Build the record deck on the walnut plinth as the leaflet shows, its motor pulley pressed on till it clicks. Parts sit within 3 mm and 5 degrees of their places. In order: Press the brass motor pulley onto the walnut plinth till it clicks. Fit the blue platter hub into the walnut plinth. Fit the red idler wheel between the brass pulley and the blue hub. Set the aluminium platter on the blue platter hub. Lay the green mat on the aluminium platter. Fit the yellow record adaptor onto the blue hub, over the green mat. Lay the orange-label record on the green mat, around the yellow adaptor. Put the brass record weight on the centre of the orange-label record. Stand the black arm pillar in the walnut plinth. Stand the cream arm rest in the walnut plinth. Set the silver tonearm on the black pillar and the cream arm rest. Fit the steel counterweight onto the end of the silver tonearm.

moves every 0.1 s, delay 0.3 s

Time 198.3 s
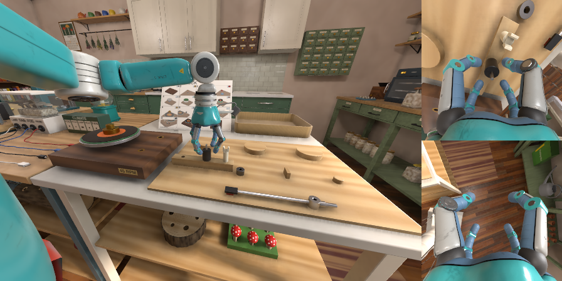C523 R630486232541587527533513407076t500455623i544500623m500544623r455500623e615459147 L495548350500600499582499443048t500530623i531500623m500469623r470500623e424499341 E540523

L500500499t500498500i498500500m500502500r502500500
Lt500497500i495500499m500505499r505500499
Lt500502501i501500501m500499501r499500501
Lt500498501i497500501m500502501r503500501
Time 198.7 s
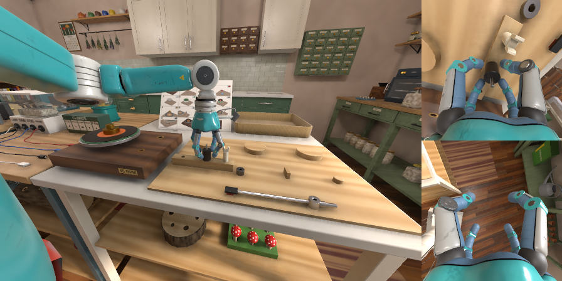C523 R630486232541587527533513407076t500455623i544500623m500544623r455500623e615459147 L495550350500600499582499443038t500526622i525500622m500475622r475500622e424500340 E540523

Lt500490501i491500501m500509501r508500501
Lt500496499i496500499m500504499r505500499
Lt500497500i497500500m500503500r503500500
Lt500497499i497500499m500502499r503500499
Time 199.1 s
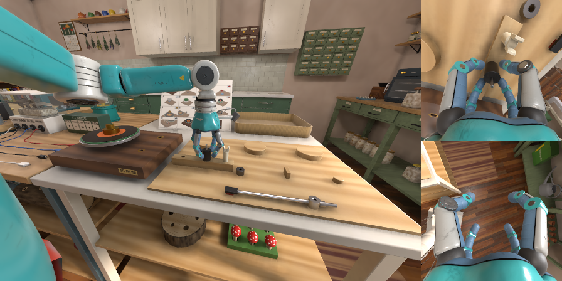C523 R630486232541587527533513407076t500455623i544500623m500544623r455500623e615459147 L495550350500600499582499443033t500523624i523500624m500477624r478500624e424500340 E540523

Lt500492498i490500497m500509497r509500497
Lt500489495i485500493m500515493r515500493
Lt500488495i483500492m500517492r517500492
L499497500r517500492
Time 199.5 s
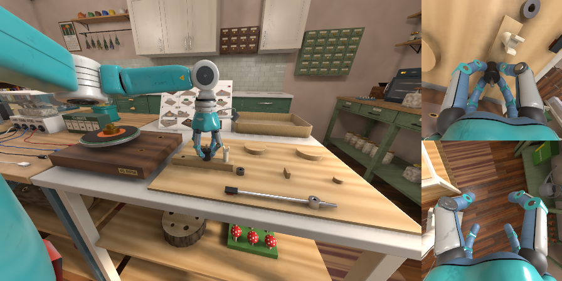C523 R630486232541587527533513407076t500455623i544500623m500544623r455500623e615459147 L495550350500600499582499443026t500519623i520500623m500480623r480500623e424500340 E540523

L499490500
L499481500501499500500r516500492
L496473502502497499500
L491469506504494498500
L482472513507490496500
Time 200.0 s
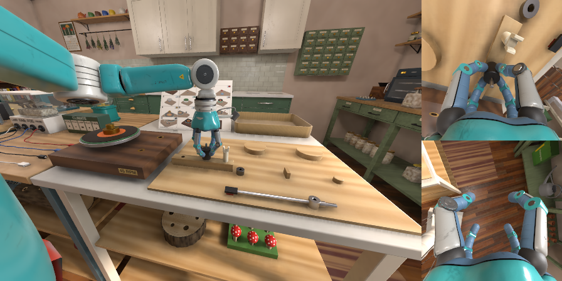C523 R630486232541587527533513407076t500455623i544500623m500544623r455500623e615459147 L495549350500600499582499443023t500518623i518500623m500482623r482500623e424499341 E540523

L474478519509488494500
L469486523510487494500
L468490524510486494500
L466492525510485495500
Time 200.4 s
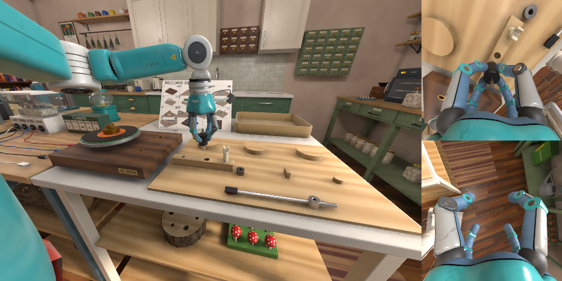C523 R630486232540587527533513407076t500455623i544500623m500544623r455500623e615459147 L490536355505600508588499453023t500518623i518500623m500482623r482500623e414491340 E540523

L464493525509485496500
L462492525503485498500
L460491524496485500500
L461492523492485502500
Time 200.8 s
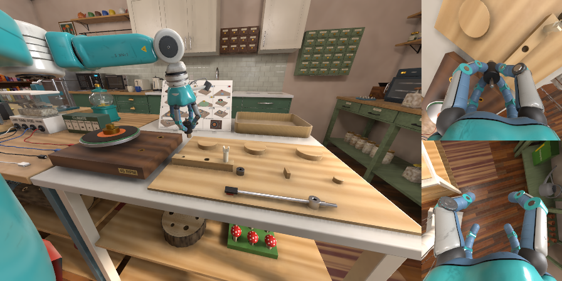C523 R630486232541587527533513407076t500455623i544500623m500544623r455500623e615459148 L475532366510596525596497473023t500518623i518500623m500482623r482500623e399483335 E540523

L462493520489486502500
L463497518488487502500
L466502517489488501500
L475511512490489501500
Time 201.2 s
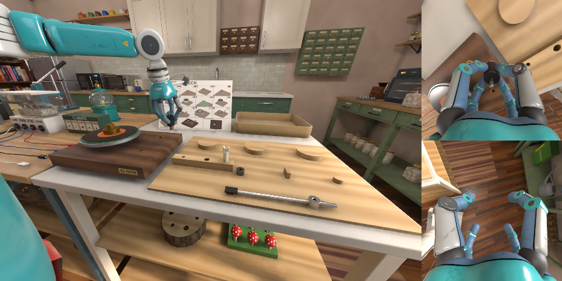C523 R630486232541587527533513407076t500455623i544500623m500544623r455500623e615459148 L459529377504598520600497495023t500518623i518500623m500482623r482500623e393476332 E540523

L485518507492490501500
L493518503495494501500
L498514501497497500500
L500508500499499500500
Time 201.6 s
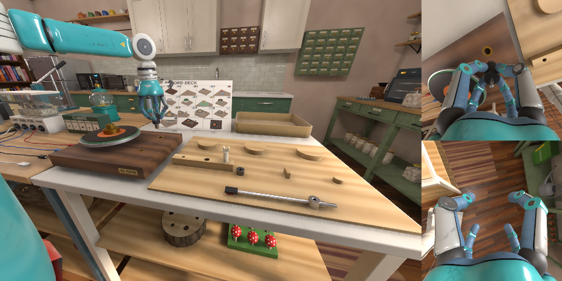C523 R630486232541587527533513407076t500455623i544500623m500544623r455500623e615459147 L446532383500600504599499514023t500518623i518500623m500482623r482500623e394478332 E540523

hold
hold
L500498499
L500498500
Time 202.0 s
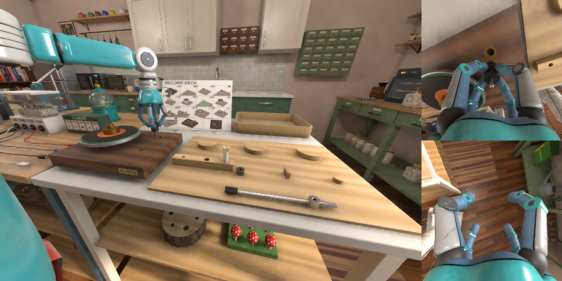C523 R630486232541587527533513407076t500455623i544500623m500544623r455500623e615459147 L444538384500600500598500518023t500518623i518500623m500482623r482500623e395480332 E540523

L502499503
L504501506
L505502507500500499500
L504501507
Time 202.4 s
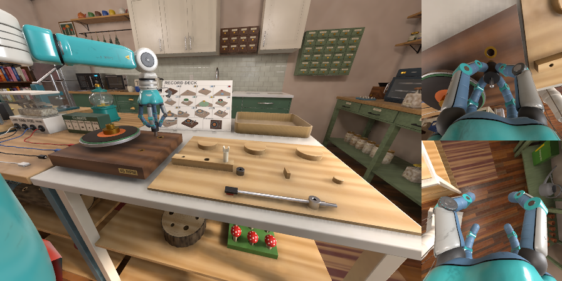C523 R630486232541587527533513407076t500455623i544500623m500544623r455500623e615459148 L445537384500600500598500518023t500518623i518500623m500482623r482500623e395480332 E540523

L502502505
L501502503
L500502501
L500502500t500489494i484499492r516499492
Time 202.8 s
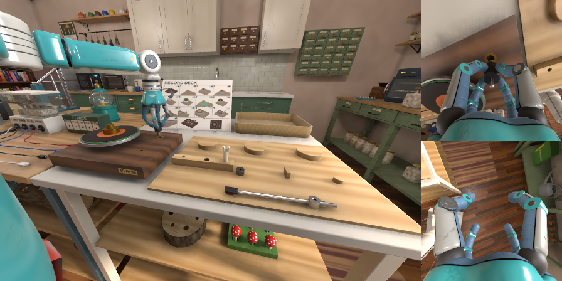C523 R630486232541587527533513407076t500455623i544500623m500544623r455500623e615459147 L447539387501600500598499518023t500518623i518500623m500482623r482500623e398482334 E540523

L500503499i484499492r516499492
L500503499i484499492r516499492
L499506499i484499492r516499492
L499508499i484499492r516499492
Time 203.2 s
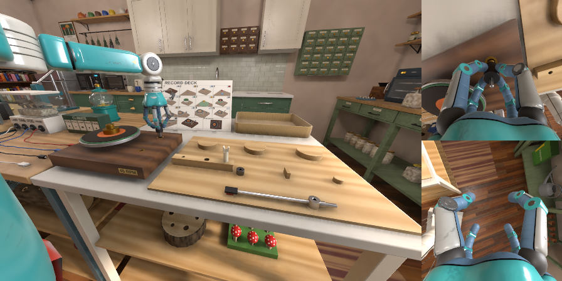C523 R630486232541587527533513407076t500455623i544500623m500544623r455500623e615459147 L447540388501600500598499518023t500518623i518500623m500481623r482500623e399484335 E540523

L500509499i484499492r516499492
L500508500i484499492r516499492
L500505499i484498492r516498492
L500501499i484498492r516498492
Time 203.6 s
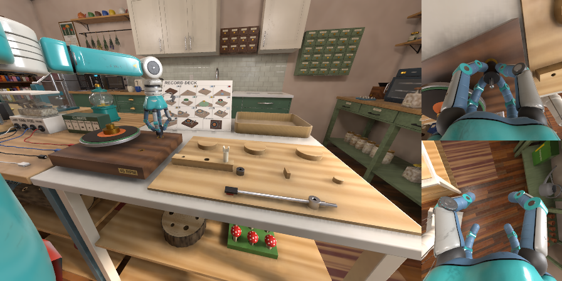C523 R630486232541587527533513407076t500455623i544500623m500544623r455500623e615459147 L447543388500600500598500518023t500518623i518500623m500481623r482500623e399485334 E540523

Li484498492r516498492
Li484498492r516498492
Lt500492496i488499494m500512494r512499494
L500498499t500497499i496500499m500504499r504500499
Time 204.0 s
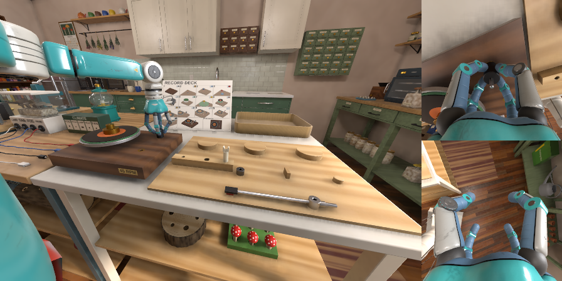C523 R630486232541587527533513407076t500455623i544500623m500544623r455500623e615459147 L447546388500600500598500518023t500518623i518500623m500481623r482500623e399486334 E540523

L500497499t500501500i501500500m500499500r499500500
L500496500t500502500i502500500m500498500r498500500
L500493500t500503500i503500500m500497500r497500500
L499487500t500504500i504500500m500496500r496500500
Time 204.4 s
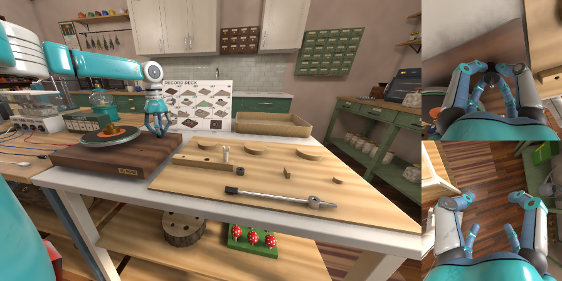C523 R630486232541587527533513407076t500455623i544500623m500544623r455500623e615459147 L447546388500600500598500518024t500518623i519500623m500481623r482500623e399486334 E540523

L499480499t500508500i508500500m500492500r491500500
L500472499501501500500t500507500e497491499
L503466498503502500500t500505500
L515467492507505499500i503500500
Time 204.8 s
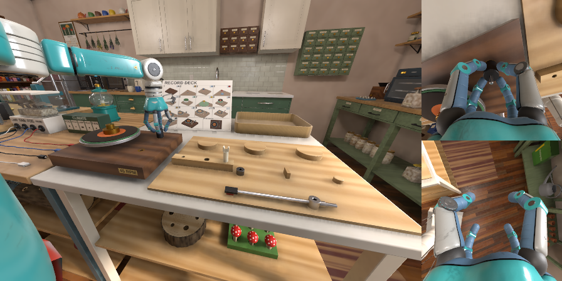C523 R630486232541587527533513407076t500455623i544500623m500544623r455500623e615459147 L447542388500600500598499518032t500522623i523500623m500477623r478500623e398484334 E540523

L528472486511508499500t500501500
L537482482514510498500t500501500
L541491480514511497500
L542496478514511496500
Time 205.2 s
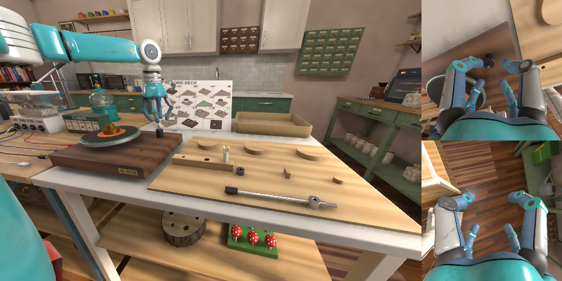C523 R630486232541587527533513407076t500455623i544500623m500544623r455500623e615459147 L450530386501600506599498514044t500529623i529500623m500471623r471500623e397480334 E540523

L543498477513510496500
L543499475510510496500
L543499473506511497500
L541498471498512500500
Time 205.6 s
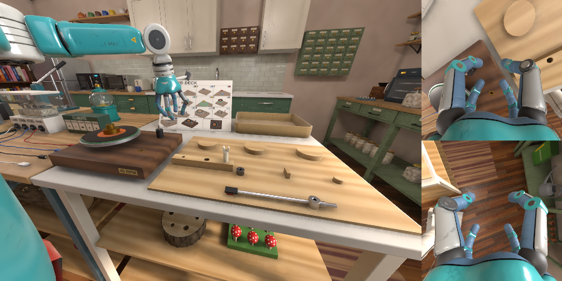C523 R630486232541587527533513407076t500455623i544500623m500544623r455500623e615459147 L470525377509596528600492495045t500529623i529500623m500471623r471500623e400481336 E540523

L539498471491512504500
L537499471488511506500
L536500470488511507500
L534505471489510508500
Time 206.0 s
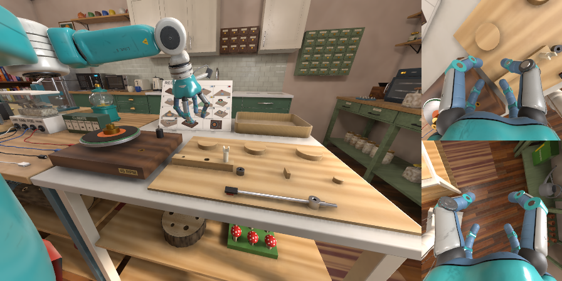C523 R630486232541587527533513407076t500455623i544500623m500544623r455500623e615459148 L489525365516594529597491478045t500529623i529500623m500471623r471500623e413487341 E540523

L531510473489510508500
L523517480491509507500e531502503
L514522488494507505500
L505520494496504503500
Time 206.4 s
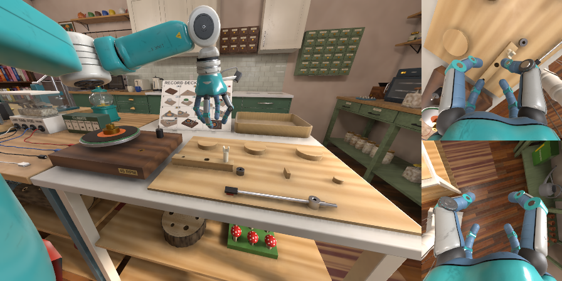C523 R630486232541587527533513407076t500455623i544500623m500544623r455500623e615459147 L504528351507599510593496464045t500529623i529500623m500471623r471500623e433491344 E540523

L501516497497502502500
L500508500499501501500
hold
hold
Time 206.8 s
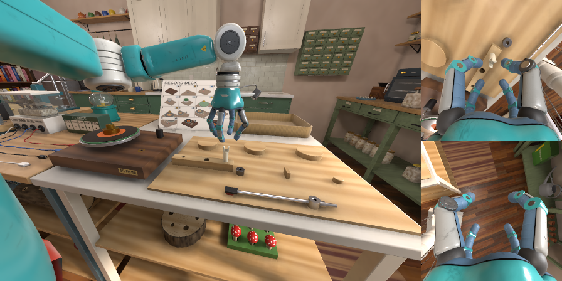C523 R630486232541587527533513407076t500455623i544500623m500544623r455500623e615459147 L510536346501600501590499456045t500529623i529500623m500471623r471500623e438493344 E540523

hold
L499504499t500495500i495500500m500505500r505500500
L500510499
L500515499t500495500i495500500r505500500
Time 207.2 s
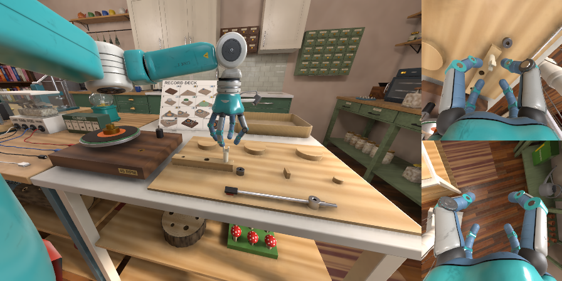C523 R630486232541587527533513407076t500455623i544500623m500544623r455500623e615459147 L510538347500600500589500455045t500529623i529500623m500471623r471500623e439494344 E540523

L500517499t500495500i495500500m500505500r505500500
L500517500t500499500i498500500m500501500r502500500
L500516500t500496499i493500498m500507498r507500498
L499512499t500498500i497500500m500503500r502500500
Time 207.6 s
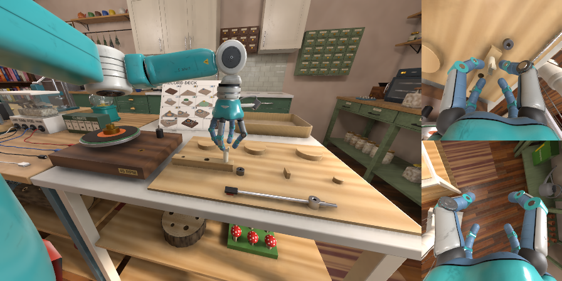C523 R630486232541587527533513407076t500455623i544500623m500544623r455500623e615459147 L510544346500600500589500455036t500524623i525500623m500475623r475500623e439497343 E540523

L499507499t500497499i496500499m500504499r504500499
Lt500500501i501500501m500500501r500500501
L500500499
Lm500499501
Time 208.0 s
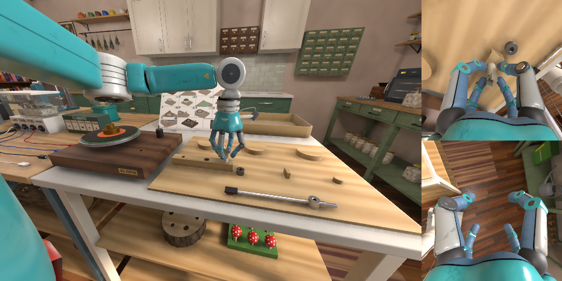C523 R630486232541587527533513407076t500455623i544500623m500544623r455500623e615459147 L510550346500600500589500455028t500521623i520500622m500480622r480500622e438499342 E540523

hold
Lt500495500i496500500m500504500r505500500
Lt500489500i489500500m500511500
Lt500494500i494500500m500505500r506500500
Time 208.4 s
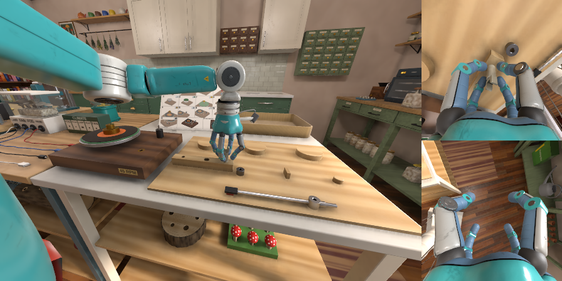C523 R630486232541587527533513407076t500455623i544500623m500544623r455500623e615459147 L510551346500600500589500455028t500521624i520500623m500480623r480500623e438499342 E540523

Lt500494500i494500500m500506500r506500500
Lt500499499i498500499m500502499r506500499
Lt500495498i493500497m500507497r505500497
L499497500t500494496i491500495m500509495r506500496
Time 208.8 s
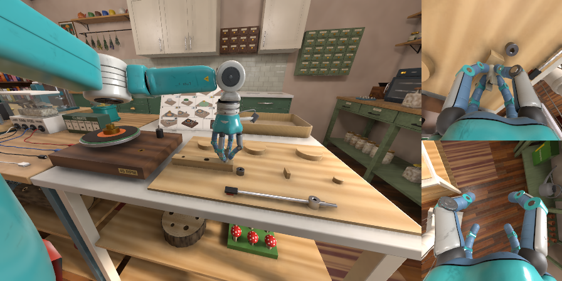C523 R630486232541587527533513407076t500455623i544500623m500544623r455500623e615459147 L510551346500600500589500455015t500513624i514500624m500486624r485500624e438499342 E540523

L499490500t500494497r505500497
L499481500501500499500i492500496m500508496
L495472501503500498500i493500497
L491469502504500497500
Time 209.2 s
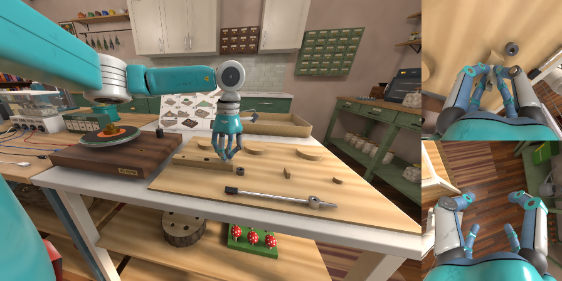C523 R630486232541587527533513407076t500455623i544500623m500544623r455500623e615459147 L510550346500600500589500455012t500512623i513500623m500487623r487500623e438499342 E540523

L492479501
hold
L500498500
hold
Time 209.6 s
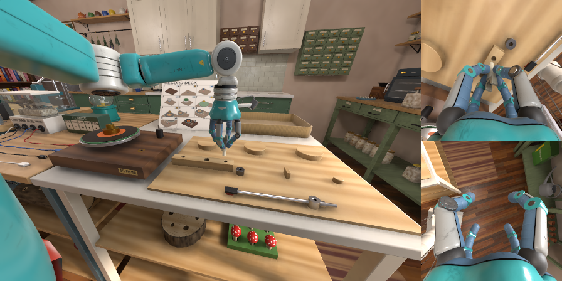C523 R630486232541587527533513407076t500455623i544500623m500544623r455500623e615459148 L508539347503600504589499455012t500512623i513500623m500487623r487500623e434493344 E540523

hold
Le501514496
Le503523493
L500499499500500499500e505525492
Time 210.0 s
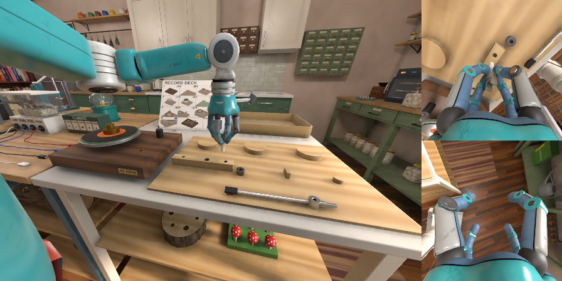C523 R630486232541587527533513407076t500455623i544500623m500544623r455500623e615459147 L507539347503600504589499455012t500512623i513500623m500487623r487500623e434493344 E540523

Le506525491
Le507524491
hold
hold
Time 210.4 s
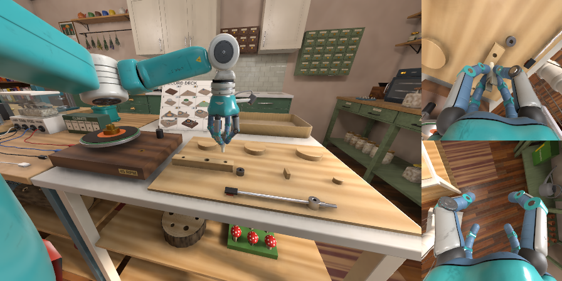C523 R630486232541587527533513407076t500455623i544500623m500544623r455500623e615459147 L507539347504600504589498455012t500512623i513500623m500487623r487500623e436504340 E540523

hold
L499499500
hold
L499498500
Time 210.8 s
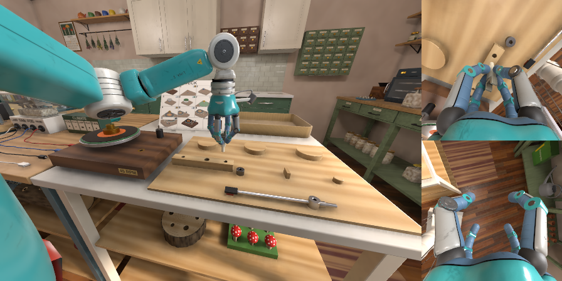C523 R630486232541587527533513407076t500455623i544500623m500544623r455500623e615459147 L507539347504600504589498455012t500512623i513500623m500487623r487500623e437507339 E540523

L494497501501499500500
L487496503502497499500e483491503
L477496506503495497500e468482504
L469494507505493496500e459481501
L461492509507492495500e452484495
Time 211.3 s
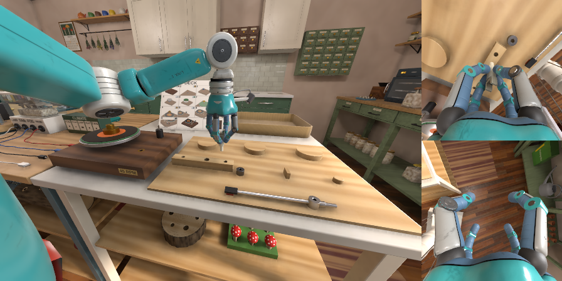C523 R630486232541587527533513407076t500455623i544500623m500544623r455500623e615459147 L505538348504600505590498457012t500512623i513500623m500487623r487500623e434505340 E540523

L454491510508491495500
L450490510509492496500
L448490510508494498500
L448490508504497501500
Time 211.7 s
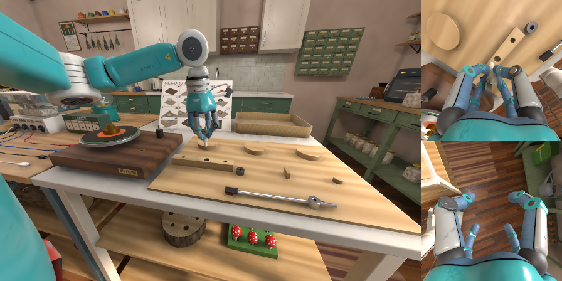C523 R630486232540587527533513407076t500455623i544500623m500544623r455500623e615459147 L488535353510598516594496467012t500512623i513500623m500487623r487500623e413497338 E540523

L448491506499499504500e459469478
L447491504494502506500e465467477
L446491503490505507500e470464477
Re499497499 L449495501489508506500e475472477
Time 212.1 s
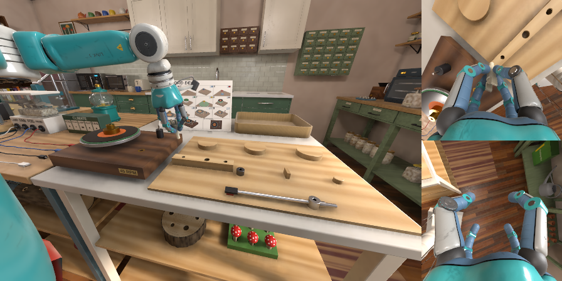C523 R630486232541587527533513407076t500455623i544500623m500544623r455500623e615459148 L469532357509597524596498472012t500512623i513500623m500487623r487500623e395488332 E540523

Re499498499 L452501499489509504500e478495477
L461511498490509503500e484512484
L473519499493508502500t500494497i491500496m500509496e491512490
L487521500496506501500i492500496m500508496r504500498
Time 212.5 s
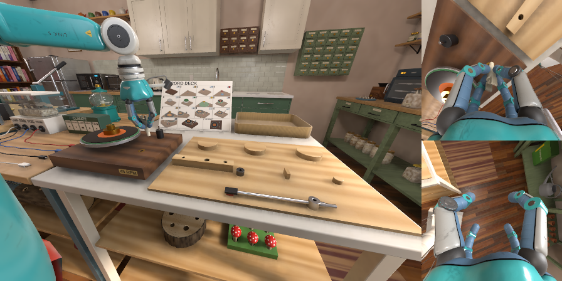C523 R630486232541587527533513407076t500455623i544500623m500544623r455500623e615458147 L444529358502600508592501462012t500512623i513500623m500487623r487500623e379474320 E540523

L496517500498503501500
L500510500
hold
L500499499
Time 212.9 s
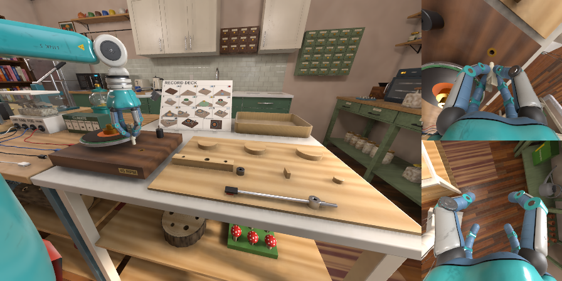C523 R630486232541587527533513407076t500455623i544500623m500544623r455500623e615458147 L436538358500600500588500453012t500512623i513500623m500487623r487500623e377479317 E540523

hold
hold
L503500501
L506500501500499500500i492500496m500509496r505500498
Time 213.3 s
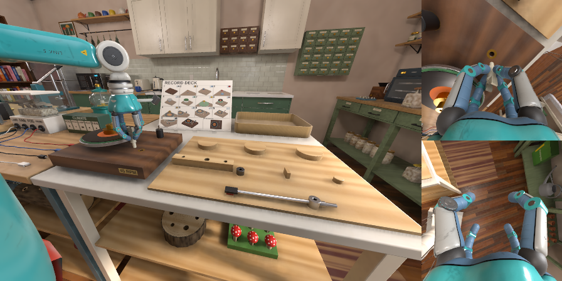C523 R630486232541587527533513407076t500455623i544500623m500544623r455500623e615458147 L436539358500600500588500453012t500512623i513500623m500487623r487500623e377479317 E540523

L508501502
L508502502500499500500i491500496
L506503501r505500497
L503503500m500510495r506500497
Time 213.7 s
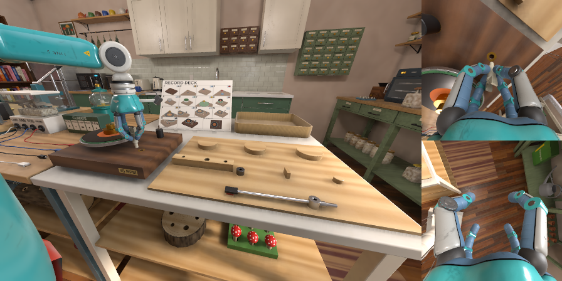C523 R630486232541587527533513407076t500455623i544500623m500544623r455500623e615458147 L439540358499600500589500454012t500512623i512500623m500487623r487500623e379480319 E540523

L501503500t500493497i491500495
L500502500
L500502500500499499500
L500503499
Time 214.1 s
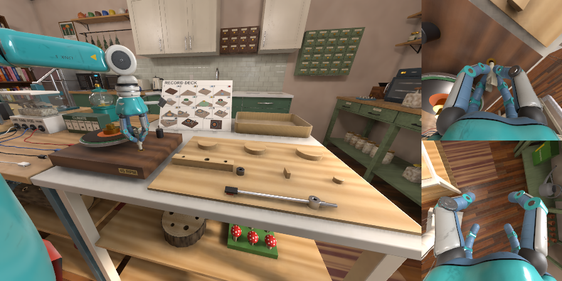C523 R630486232541587527533513407076t500455623i544500623m500544623r455500623e615458147 L440541359499600500589501455012t500512623i512500623m500487623r487500623e380481320 E540523

L500505499
L500507499
L500508500
L500508500
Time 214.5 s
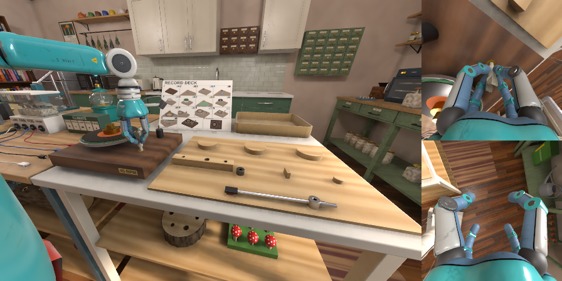C523 R630486232541587527533513407076t500455623i544500623m500544623r455500623e615458147 L441543359500600500590500456011t500512623i512500623m500487623r487500623e380483320 E540523

L500505500
hold
Lt500493496i490500495m500511495
hold
